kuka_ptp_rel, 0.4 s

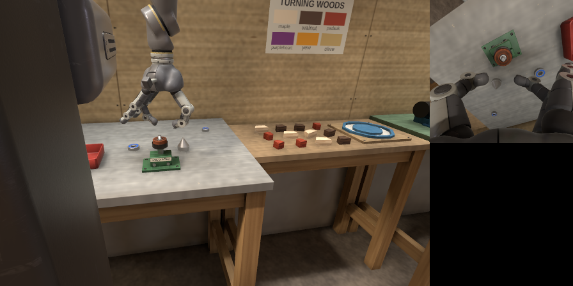R joints 45 44 22 119 -44 27 -58, 473 -194 941, 1 2 -100, 55 84 2, 49, tips 0 -37 159, 30 121 161, 0 35 161, -30 123 159. Torso joints 924. Camera -229 -138 1169, 88 -27 -38, -28 -96 2

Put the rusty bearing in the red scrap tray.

PTP_REL {A1 -1.50, A2 1.13, A3 -1.83, A4 3.85, A5 -4.63, A6 -5.82, A7 -2.93}
GRIP(49.3)
SET_thumb({thumb_x 0.0, thumb_y 0.0, thumb_z -1.0})
SET_ring({ring_x 0.0, ring_y 1.5, ring_z -0.8})
